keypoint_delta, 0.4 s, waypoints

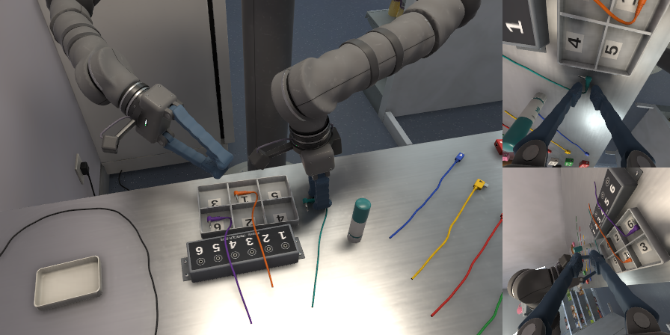R -63 510 498, 79 38 -49, -33 92 19, 15. L 115 617 514, 18 98 3, -17 0 99, 17. Camera 632, -2 72 69, 100 2 0

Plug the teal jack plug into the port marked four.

R500500500 L498492500501500504501500495
